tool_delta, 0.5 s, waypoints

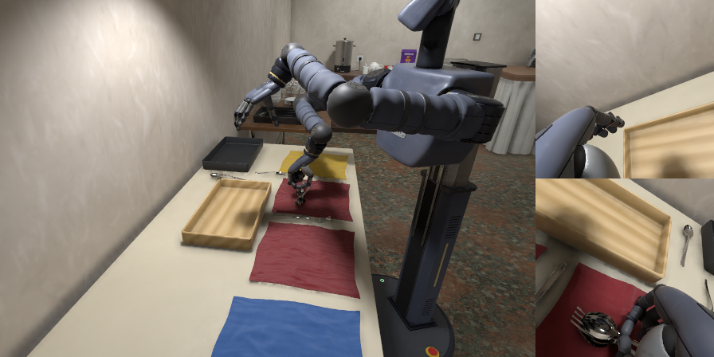R 124 559 1043, 20 96 -18, -92 24 30, 0, tips 17 38 106, 20 51 107, 6 45 64, -10 42 58, -22 41 53. L -33 279 947, 0 100 0, 98 0 18, 96, tips 15 12 123, 21 -106 124, 4 -106 125, -13 -107 122, -28 -104 102. Base. Camera 1409, 0 44 90, 100 1 0

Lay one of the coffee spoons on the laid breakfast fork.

R498504515498499500501t501503498i500498499m500500500r500500500l500500500 L500500501
